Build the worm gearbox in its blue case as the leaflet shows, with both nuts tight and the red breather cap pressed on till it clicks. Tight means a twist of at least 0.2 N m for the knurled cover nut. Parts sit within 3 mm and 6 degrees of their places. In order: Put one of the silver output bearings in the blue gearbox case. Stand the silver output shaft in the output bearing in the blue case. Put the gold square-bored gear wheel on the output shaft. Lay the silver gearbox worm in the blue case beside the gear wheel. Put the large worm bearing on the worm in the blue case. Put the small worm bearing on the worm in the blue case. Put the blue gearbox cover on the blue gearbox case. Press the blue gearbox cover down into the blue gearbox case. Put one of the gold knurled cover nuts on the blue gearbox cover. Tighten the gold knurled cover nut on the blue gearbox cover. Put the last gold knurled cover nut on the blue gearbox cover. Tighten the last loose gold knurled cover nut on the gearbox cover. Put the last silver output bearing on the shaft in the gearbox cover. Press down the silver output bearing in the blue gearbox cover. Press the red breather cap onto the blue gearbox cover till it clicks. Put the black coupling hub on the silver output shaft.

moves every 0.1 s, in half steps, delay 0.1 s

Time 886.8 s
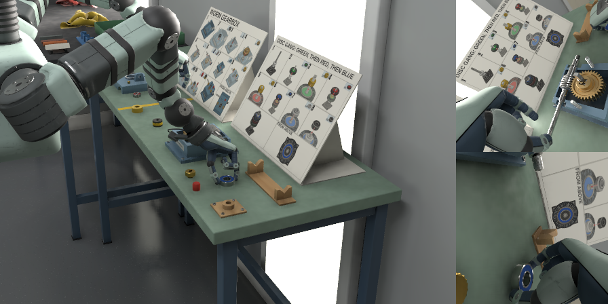C525 R500672584517591462592500540021t513516604i513563605m506537557r491534551e463574555 L464636656500600500400500503014t513479604i513442605m505464562r492466555e375566672

R499464496i501487498m500500497r500501498 L488506509505492502500t500507500i500494500
R499434496 L478512520510484503500t500509500i500492500
R503426490508500503500 L468518528515476505500
R506436483517500506500m500501498r500501498 L464524534517472506500
R513458473526500511500 L464526534517470506500
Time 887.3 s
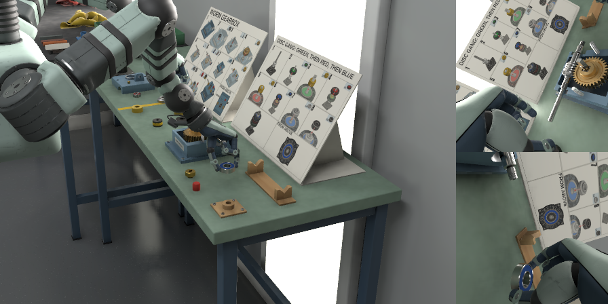C525 R500660583515593465592500540021t513516604i512563605m506537554r491535549e463562546 L459640662497600508401497489026t512487604i513434605m505464563r492466555e374565671

R518474469532500515500 L466526535520470507500
R517482467534500517500 L466526535520470507500
R517484467536500514500 L463526536517470506500
R515484468536500514500 L461526539517470506500
R515482468534500515500e525518383 L461528539520470507500
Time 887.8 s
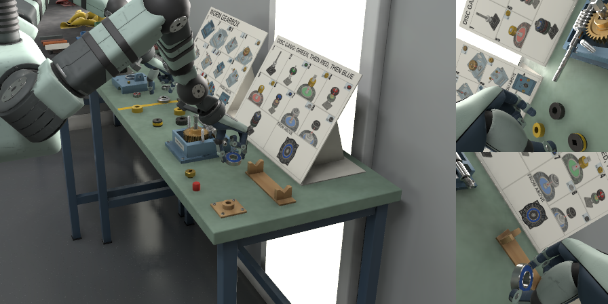C525 R505654576503600495591500540022t513516604i512563605m506538552r491536547e472557517 L449647673487597522408496461027t512488604i513434605m505464563r492466555e379563670

R515484468534500517500 L464526535520470507500
R517486467534500517500 L468524534517472506500
R517484467534500517500 L472520528515476505500e538508494
R515484468536500516500 L476516522512482504500
R516484470536500514500 L485508512
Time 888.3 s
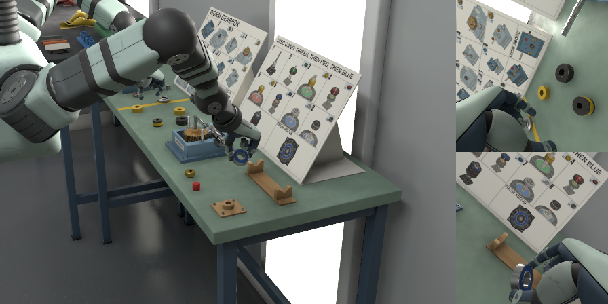C525 R509650569488596526591501540022t513516604i512563605m506538552r491536547e473566487 L441654682474591532421499439027t512488604i513434605m505464563r492466555e389563667

R516486470534500515500
R516486470534500515500
R516486470534500517500
R516488470536500516500
R516488470536500514500
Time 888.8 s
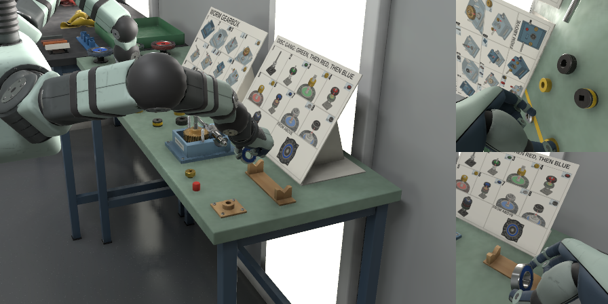C525 R513646562475579555591500541022t513516604i512563605m506538552r491536547e469579468 L440655684473591533422500437027t512488604i513434605m505464563r492466555e389563667

R516488470534500515500 L498498501500498500500
R516486470534500517500
R515486473534500517500
R514488475531500514500 L497500499
R511490479526500511500
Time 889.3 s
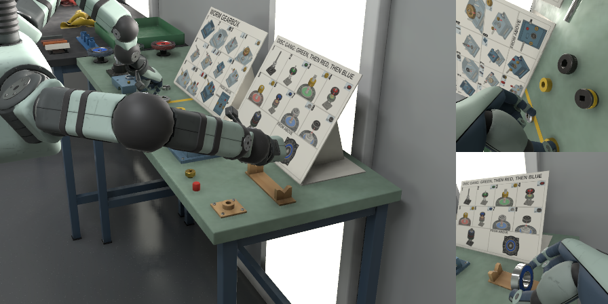C525 R518642555465554577591500541022t513516604i512563605m506538552r491536547e466589460 L440654684473591533423500437027t512488604i513434605m505464563r492466555e390563667

R507492484520500507500
R503496490510500505500
hold
hold
R496498501
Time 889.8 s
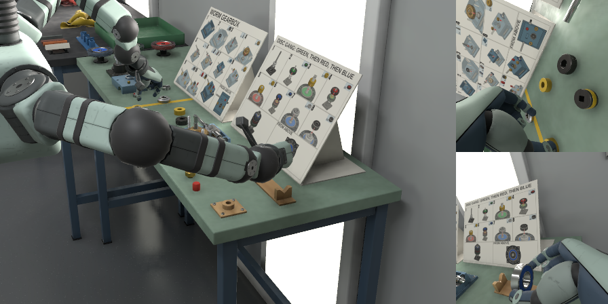C525 R520641552463543582591500541022t513516604i512563605m506538552r491536547e465592459 L440655684473590533423500437027t512488604i513434605m505464563r492466555e390563667

hold
hold
R497498503 L496500501
hold
hold
R496496501 L498500501
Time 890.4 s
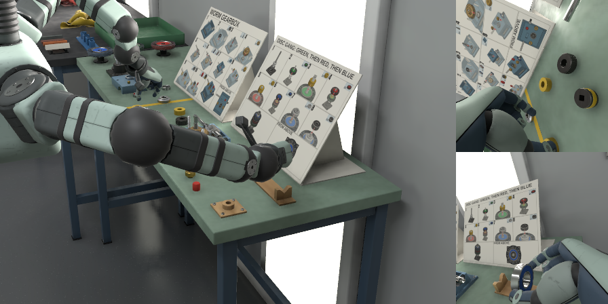C525 R519641552463543582591500541022t513516604i512563605m506538552r491536547e466592459 L439655684473590533423500437027t512488604i513434605m505464563r492466555e389563667

hold
hold
B500503500
B502512500
R496498501 B503524500
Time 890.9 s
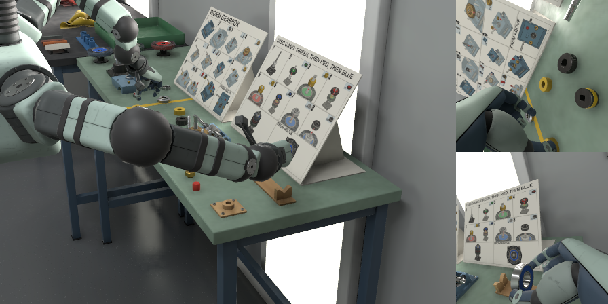C525 R519641553463542583591500541022t513516604i512563605m506538552r491536547e465592461 L439654685473590533423500437027t512488604i513434605m505464563r492466555e389563669

Rt500513498 B505536499
B506546499
B507554500
B508559500
B509561499
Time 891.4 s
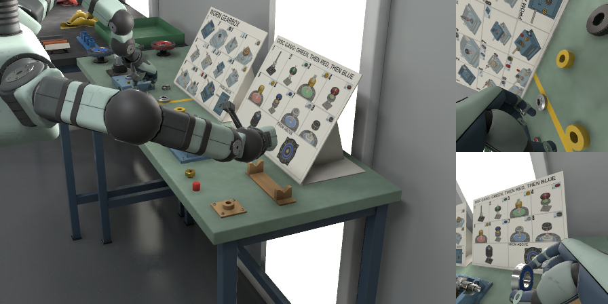C525 R511640579463543582591500541022t512516604i512563605m506538552r491536547e458591486 L432655711473591533423500437027t512488604i513434605m505464563r492466555e382564694

B508561499
B507557500
B507551500
R497498497502500499500 B506542500
B504532500
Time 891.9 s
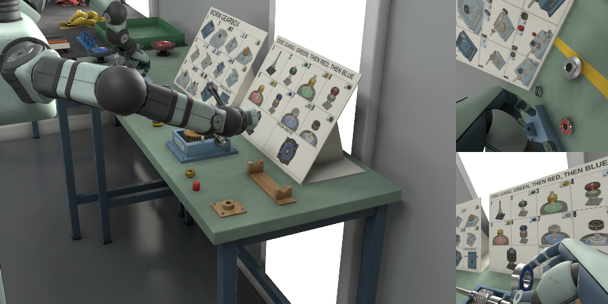C525 R503640608463543583591500541022t512516604i512563605m506538552r491536547e449592514 L424655739473591533422500437027t512488604i513434605m505464563r492466555e374563722

B502520500
hold
hold
hold
hold
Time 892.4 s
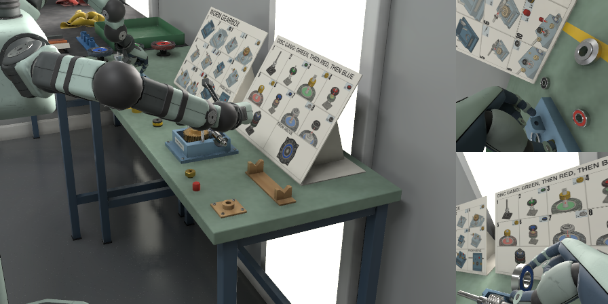C525 R502641611463542583591500541022t512516604i512563605m506538552r491536547e448592518 L423654743473590533422500437027t512488604i513434605m505464563r492466555e373563727

hold
hold
hold
hold
Rt503513498
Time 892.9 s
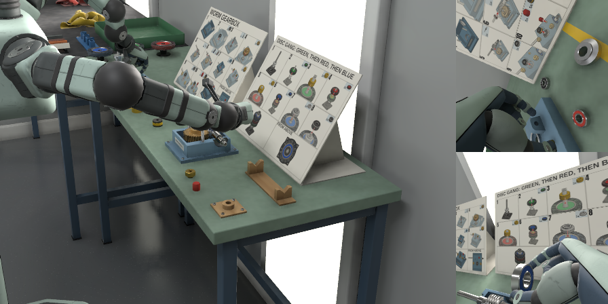C525 R502641612463542583591500541022t512516604i512563605m506538552r491536547e448592519 L422655743473591533422500437027t512488604i513434605m505464563r492466555e372563727

hold
R498504501 L500504500
R497528499 L503522497
R499554496 L509534494500502500500
R500574494 L507524495
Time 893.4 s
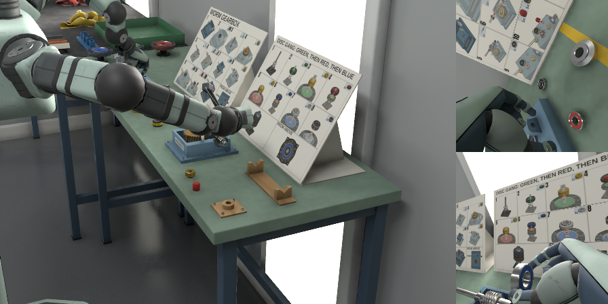C525 R502647611463542583591500541022t513516605i512563605m506538552r491536547e449594520 L424659743473590533422500437027t512488604i513434605m505464563r492466555e376565726

R502580493500502500500t500513497
R500570494
R497552497
R496526500
hold
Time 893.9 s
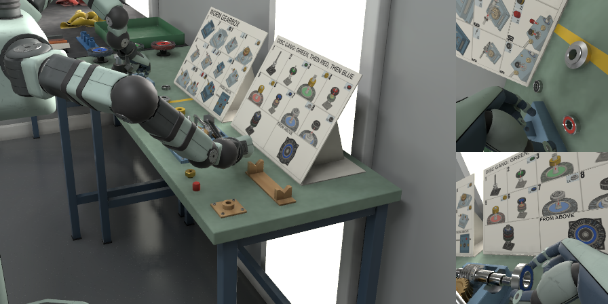C525 R502663610464542583592500540022t512516604i512563605m506538552r491536547e454601525 L424660742473590533422500438027t512488604i513434605m505464563r492466555e377566726

hold
L497504499
L495524498
L493544498
L495546498
L495538498
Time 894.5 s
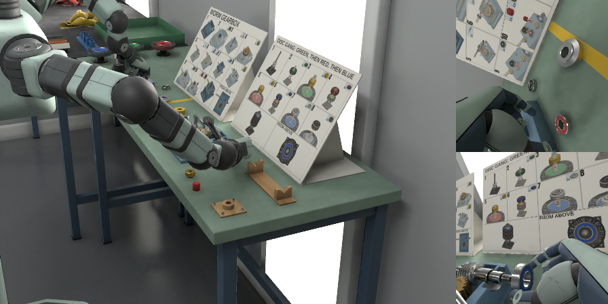C525 R502663610464542583592500540022t512516604i512563605m506538552r491536547e454601525 L423666742473590533422500438027t512488604i513434605m505464563r492466555e380570727

L496532500
R497498499 L497528499
L497516499499500498500
hold
hold
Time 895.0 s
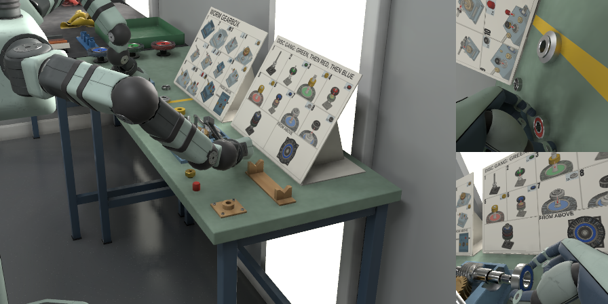C525 R502663610464542583592500540022t512516604i512563605m506538552r491536547e454601525 L423673742474591533422500438027t512488604i512434605m505464563r492466555e383574727

L498502501t500498500i500502500
Lt500494500i500505500
Lt501491500i501508500
Lt501489500i501511500
Lt501489500i501511500
Lt501497499i501505499m500500499
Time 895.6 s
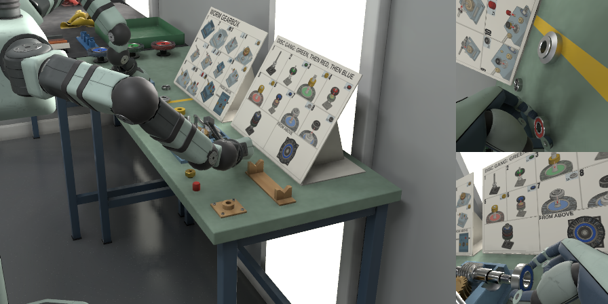C525 R502663610464542583592500540022t512516604i512563605m506538552r491536547e454601526 L424673742474591533422500438014t512479604i512441606m505464563r492466555e383574727

Lt502493499i502509498m500500498r500500498
L496498500t502489497i502513496m500500497
L496468500i502512497m500500497r500500497
L496432500t501490498i501510498m500500497e466464500
L497404497t500494499i500506499m500500497r500500498
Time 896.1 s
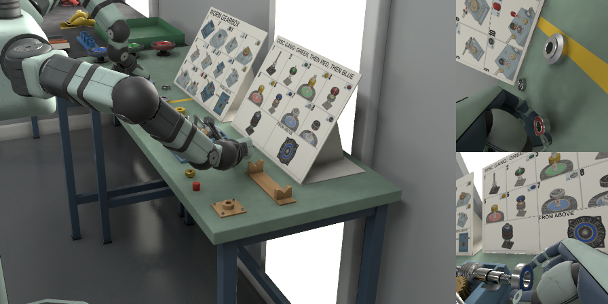C525 R502663610464542583592500540022t512516604i512563605m506538552r491536547e454601526 L423666742474591533422500438012t513478604i513443605m505464559r492466553e379569727

L498398494497500499500t500495499i500505499r500500498
L512428480488502492500m500500498r500500498
L527466464479504485500m500499498r500499498
L534492455472506483500t500495499
L537500451469506480500
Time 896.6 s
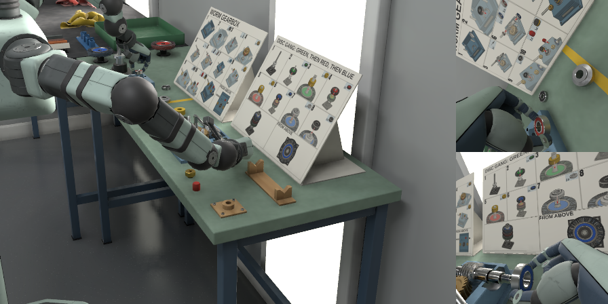C525 R502663610464542583592500540022t512516604i512563605m506538552r491536547e454601526 L429651734483596521420499440013t512479604i512443605m506463555r492465550e368562727

L536504449469504480500
L535504448467504481500
L535504448467506481500t500494499i501506499
L536504449469506480500e486536520
L536506449469506480500t500493498i501507498r500499499
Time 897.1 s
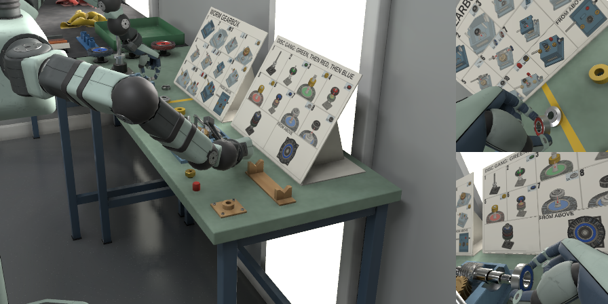C525 R502663610464542583592500540022t512516604i512563605m506538552r491536547e454601526 L440653719501600491417496444014t512479604i513443605m506463555r492465550e363569732

L536508449467506481500t501492498i501509498m500500499
L536506449467504481500t501490498i501510498m500500498r500499498
L536506449467504481500t501489497i501511497
L536506449468506478500t501488497i502512497
L536506449468506478500
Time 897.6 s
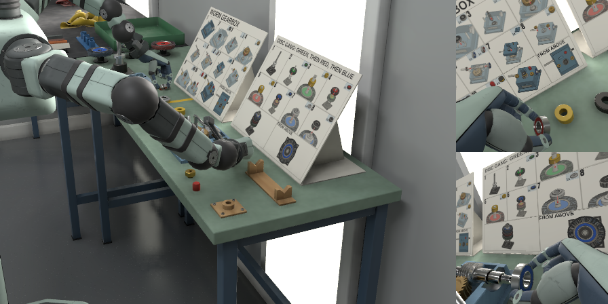C525 R502663610464542583592500540022t512516604i512563605m506538552r491536547e454601526 L451655705517591461414495450013t512478604i512443605m506463553r492464547e363577735

L536508449467504481500
L538508449467504481500
L537508447469506480500
L537510447469506480500
L537508447467506481500
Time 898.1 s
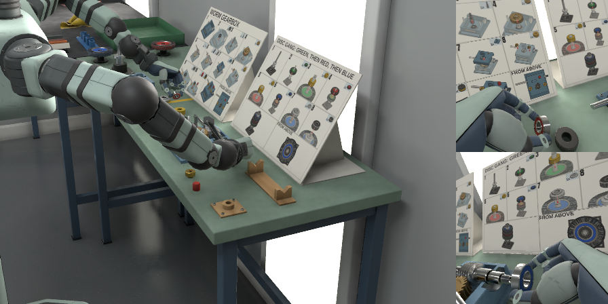C525 R502663610464542583592500540022t512516604i512563605m506538552r491536547e454601525 L462656690529571436411496455013t512478604i513443605m506463553r492464547e370587736

L535508448467506481500
L535510448466504479500
L534514450469504480500
L525526465477504485500
L514538480488502492500
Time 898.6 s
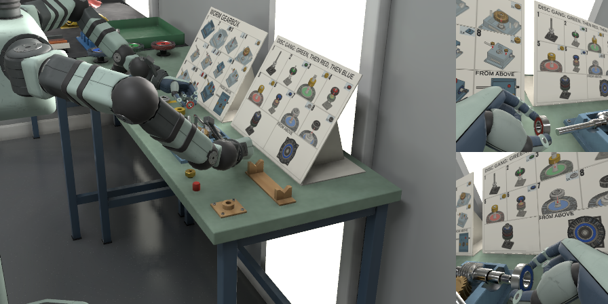C525 R502663610464542583592500540022t512516604i512563605m506538552r491536547e454601525 L472660676535545418408499460013t512478604i513443605m506463553r492464547e380602733

L503526490t501490498i501510498m500499499r500500499
L497508497t501494499i501506499
Lt501495499i500505499m500500501r500500501
hold
L499500498m500501502
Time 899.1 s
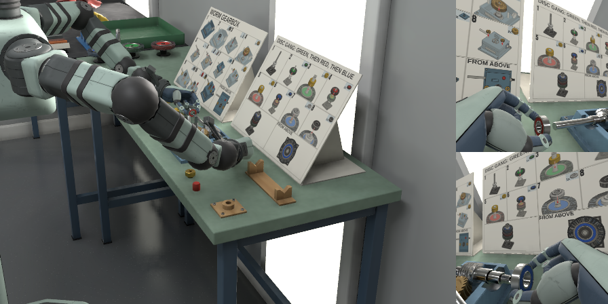C525 R502663610464542583592500540022t512516604i512563605m506538552r491536547e454601525 L473664675536543417408500460014t512479604i512443606m506462553r492464548e382605732

R497500508 L505502490497500499500r500501501
R498500516 L507504480495500498500
R497500519 L503504481
R496502517 L501500487
R495500510501500502500 L500498489
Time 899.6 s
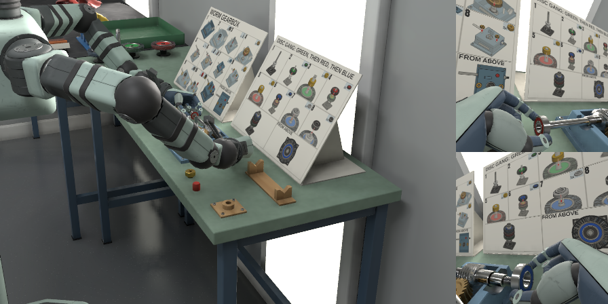C525 R502664613464542583592500540022t512516604i512563605m506538552r491536547e455601527 L475664671536540416408500460013t512479604i512443605m506463554r492465549e385607731

L500498489
L503498490e505508496
L503498490
Rt502513498
hold
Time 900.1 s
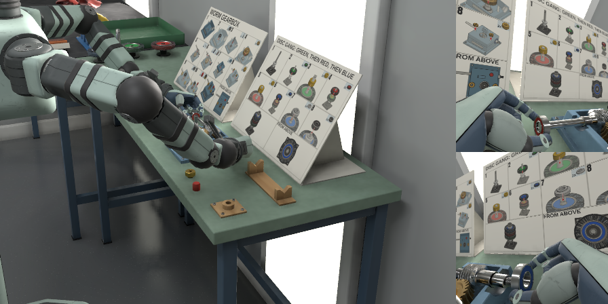C525 R502664614463542583592501540022t512516604i512563605m506538552r491536547e455602528 L475664669536540416408500460013t512479604i512443605m506463554r492465549e386608730

hold
hold
hold
hold
hold
L499496496510500505500t499496499i501504499m500500501r500500501
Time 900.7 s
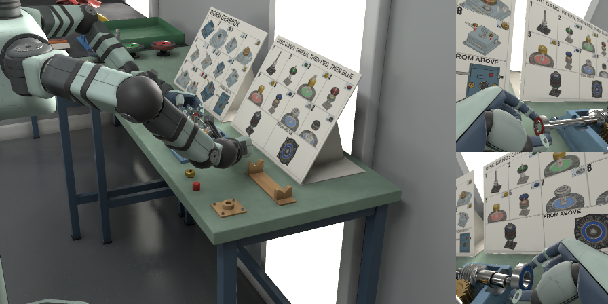C525 R502664614463542583592501540022t513516605i512563605m506538552r491536547e455602528 L476664669536540416408500460013t512479604i512443605m506463554r492465549e386608730

L501494491521500509500t499497499m500500502
L503494486528500511500r500500502
L504494483531500514500t501496499
L504494483532500515500
L504492483534500515500
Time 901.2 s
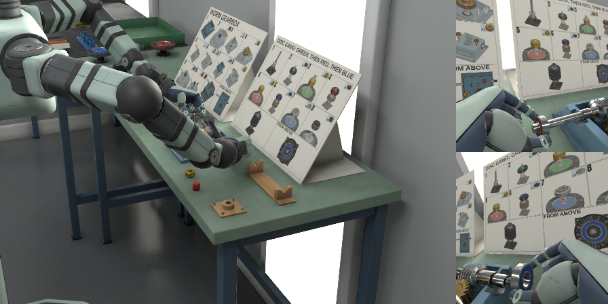C525 R502664614463542583592501540022t513516605i512563605m506538552r491536547e455602528 L477664666531564429408500460014t511479604i513442605m506463556r492465551e392596727

L504494483534500515500
L505494481533500513500
L503494481530500512500
L504494483526500511500
L506496483516500509500
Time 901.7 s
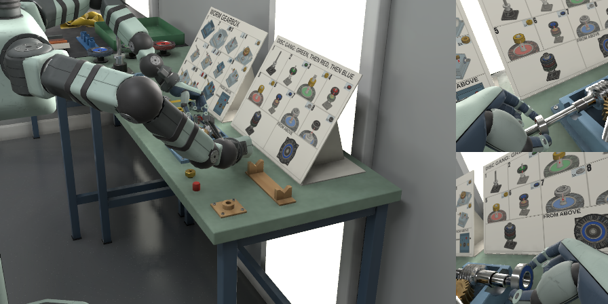C525 R502664614463542583592501540022t513516605i512563605m506538552r491536547e455601528 L478664662522584451408500460014t512479604i513442605m506463556r492465551e402584716

L506496478508500503500
L508496476
L509498473
L509498473500500500500
L506498476e516506481
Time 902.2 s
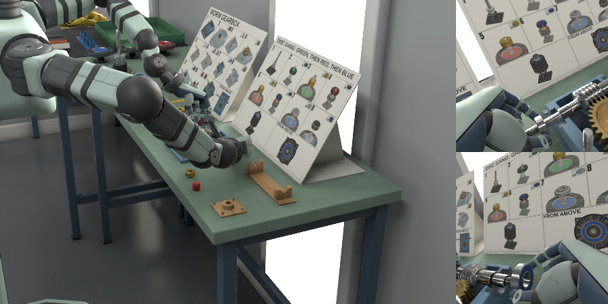C525 R502664614463542583592501540022t513516605i512563605m506538552r491536547e455601528 L481663655520586454408500460014t511479604i513442605m506463556r492465551e408583709

L504498483e509508490
L501498491t501497500i500503500m500500501e509506490
L499498496t500499500i500501500m500500501e506504493
L497498499t500501500i500500499m500500499e503502497
Li500499500m500500499e502504499
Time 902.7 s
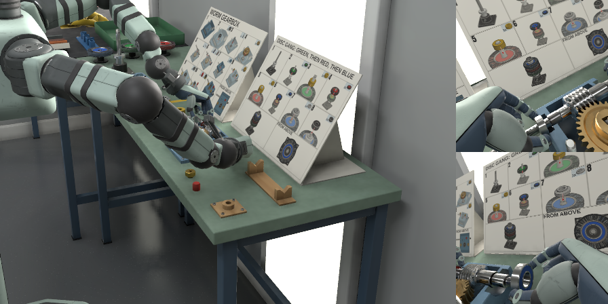C525 R502664614463542583592501540022t513516605i512563605m506538552r491536547e455602528 L482663653520586454408500460015t512479604i512441605m506463557r492465551e409583708

Lt500501500
R496498501 Lt500501500i500499500
Lt500503500i501498500
Lt500502500i501497500
hold
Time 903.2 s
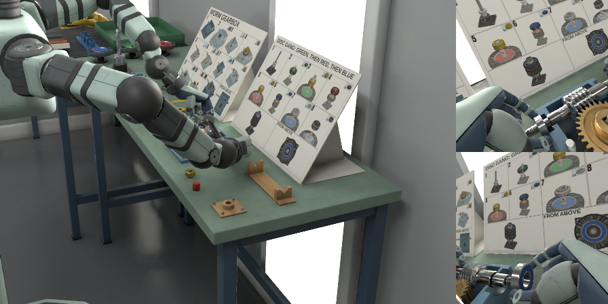C525 R502664614463542583592501540022t513516605i512563605m506538552r491536547e455602528 L482663653520586454408500460018t511482604i513440605m506463556r492465551e409584708

Li500498500
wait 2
L495502509
L490504519t501499500i500501500m500500506r500501505
L490504519t501496500i500505500
L492500514
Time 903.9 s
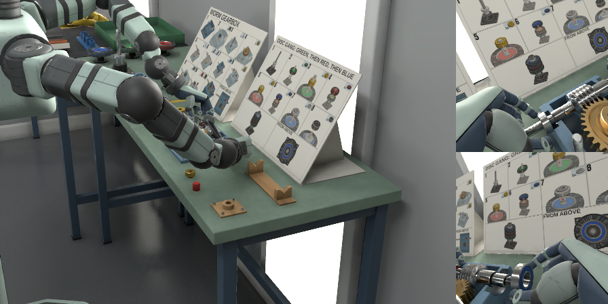C525 R502664614463542583592501540022t513516605i512563605m506538552r491536547e455602528 L481664655520586454408500460017t512481604i513440605m506464560r492466554e408584710

Lt501496500i500505500
Lt500497500i500505500
Rt500513497 Lt500497500i500505500
L497500499t500497500
L499498496t500499500
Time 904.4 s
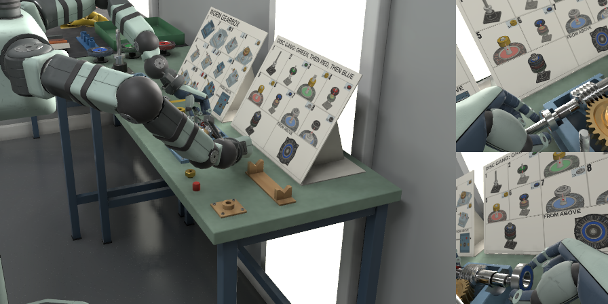C525 R502664614463542583592501540022t512516604i512563605m506538552r491536547e455602528 L481664656520586454408500460008t512476604i513447605m506463562r492466556e408584710

L500498494t501497500i501504499m500500499r500500498
L500494494t500499500i499500500m500500501r500501500
L500494496t500498500i500503500m499500500r500501500
L499492496t500500501i500498500m500500501r500500501
L499492496
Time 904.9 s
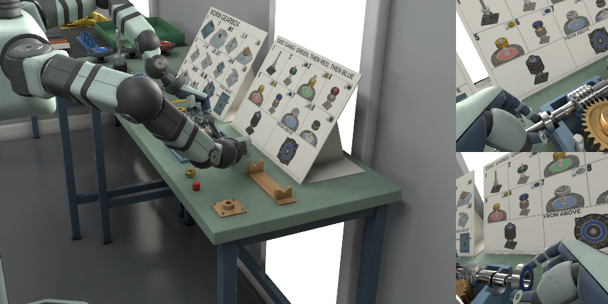C525 R502664614463542583592501540022t512516604i512563605m506538552r491536547e455602528 L482663654520586454408500460006t512474604i513449605m505463562r492467555e408583709

L500494494500500500500
L501498491
L500500489t501499500
L502502489500500500500i500499501
L502502489t503499499
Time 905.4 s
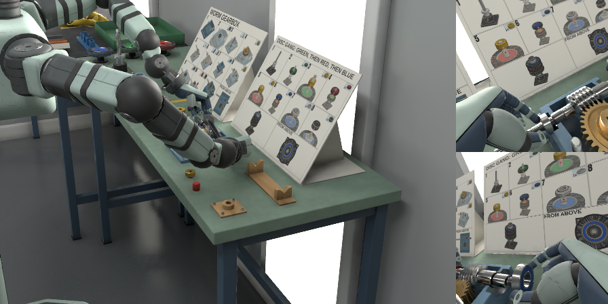C525 R502664614463542583592501540022t511516604i512563605m506538552r491536547e455602528 L482663654520587455408500460006t511474605i513448605m506463562r492466556e409583708

Rt503513498 L501502487
hold
hold
Lt504499500
hold
L500502489
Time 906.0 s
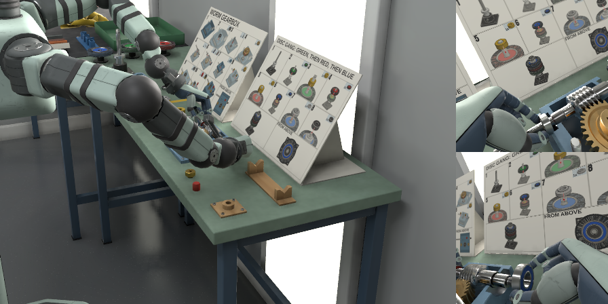C525 R502664614463542583592501540022t512516604i512563605m506538552r491536547e455602528 L482663654520587455409500459006t511474604i513448605m506463562r492466556e409583707

L496502500t504499500
L490502513
L492504512t504499500i500498500
L494504507t501500500i500499500
L496502501t498500501i500501500
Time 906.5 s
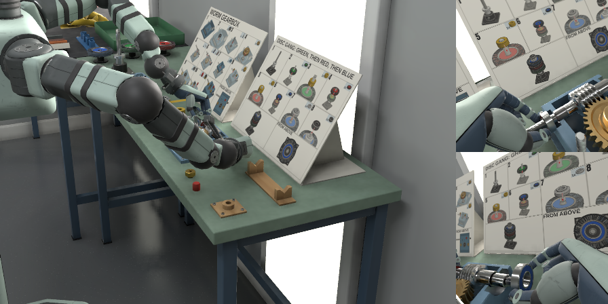C525 R502664614463542583592501540022t513516604i512563605m506538552r491536547e455602528 L481664655520587454408500460006t515474604i513446606m506463562r492466556e408583709

L499498496i500501500
L500494496t498500500
L500492496
L499490496
L499492496
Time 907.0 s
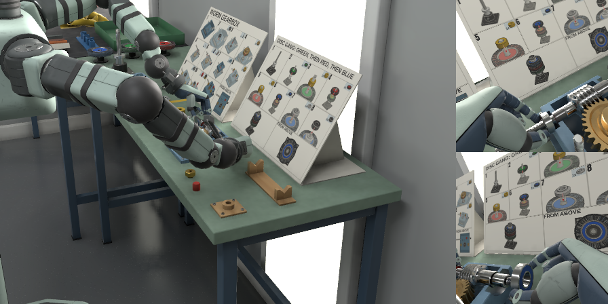C525 R502664614463542583592501540022t513516604i512563605m506538552r491536547e455601528 L482663654520587454408500460006t513474604i513447606m506463562r492466556e408582708

L500494494
L501498491
L502500489
L501504487t501500500
L501504487
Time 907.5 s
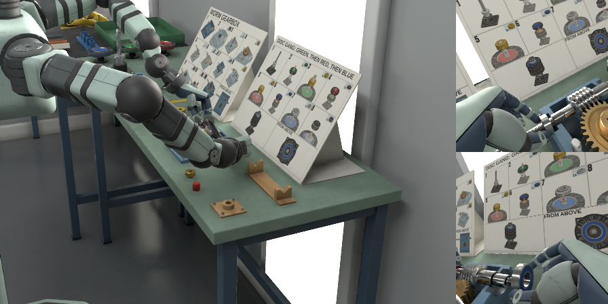C525 R502664614463542583592501540022t513516604i512563605m506538552r491536547e455602528 L482663654520587455409500460007t511474604i513446606m506463562r492466556e409582707

Lt502500500i500502499
Lt504500500
Lt506500501i501504499
L495502493t505499500i500503499
L492502501t505498500i501505499
